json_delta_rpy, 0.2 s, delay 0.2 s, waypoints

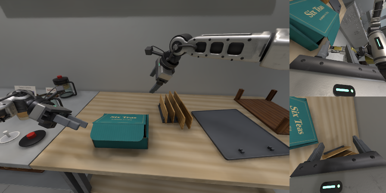R 609 -67 224, 47 38 -80, 88 -10 47, 92. L 416 203 151, -23 -90 -36, -77 -6 64, 50. Base. Camera 131 -5 417, 87 -5 -49, -5 -100 0

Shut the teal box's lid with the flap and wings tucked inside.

{"right": {"position": {"x": 0.4, "y": -0.2, "z": -0.5}, "rotation": {"roll": 0.3, "pitch": 0.1, "yaw": -0.3}}, "left": {"position": {"x": 10.5, "y": 9.4, "z": -10.0}, "rotation": {"roll": -9.4, "pitch": 14.5, "yaw": 2.9}, "grip": 0.35}, "base": {"forward": -0.1, "left": 0.0, "turn_left": 0.0}}
